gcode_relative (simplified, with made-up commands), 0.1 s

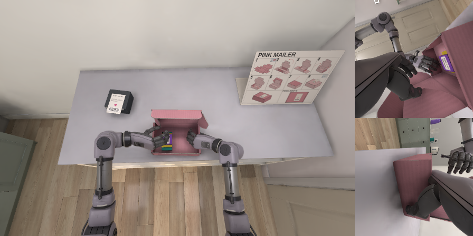R 425 -108 808, 71 17 -68, -19 98 5, 35, tips 15 21 124, 23 71 125, 5 72 125, -13 73 121, -33 73 109. L 413 60 937, 65 -68 -33, 71 70 -2, 37, tips 15 -22 124, 23 -74 126, 5 -74 126, -13 -75 122, -34 -75 109. Base. Camera 217 -3 1605, 36 -1 -93, -3 -100 0

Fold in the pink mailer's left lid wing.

T1 G91 G1 X0.0 Y0.0 Z0.0 A0.0 B0.0 C0.0 S34.2
T2 G91 G1 X-0.2 Y15.7 Z-0.6 A0.0 B0.0 C0.0 S35.4
